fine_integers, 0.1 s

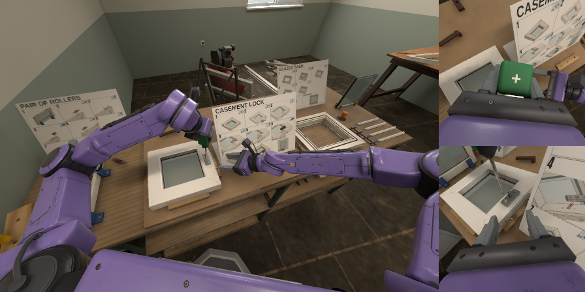R 487 32 973, 27 81 -53, 95 -31 0, 59. L 504 117 1125, 56 -12 -82, -22 -98 -1, 46. Base. Head 8 49. Camera 128 11 1496, 65 9 -76, 14 -99 0
48661,3226,97308,-18938,-13703,-10562,5905,50419,11714,112464,29255,-3300,9145,4626,0,0,0,1385,8594

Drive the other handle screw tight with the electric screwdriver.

48633,3226,97310,-18939,-13706,-10566,5905,50357,11686,112376,29252,-3309,9141,3624,-1,0,-1,1413,8594
